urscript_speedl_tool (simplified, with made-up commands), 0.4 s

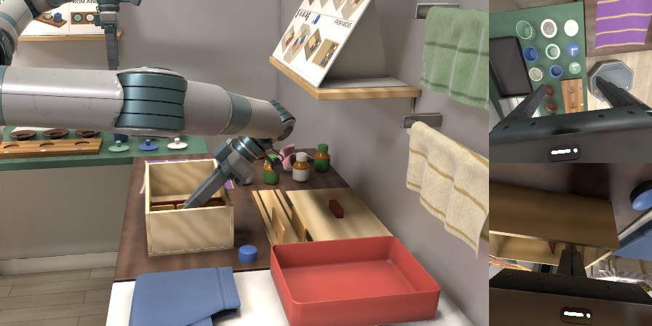R -119 459 947, -70 71 -13, 18 0 -98, 3. L -408 260 1554, 0 100 0, 19 0 -98, 128. Base. Camera 532, 0 35 94, 100 0 0

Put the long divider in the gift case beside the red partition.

right: speedl(in_tool([0.017, 0.002, 0.016, 0.00, 0.00, 0.00]), a=5)
right: rq_move(255)
left: speedl(in_tool([0.000, 0.000, 0.000, 0.00, 0.00, 0.00]), a=5)
left: rq_move(0)
set_base([0.000, 0.000, 0.000])
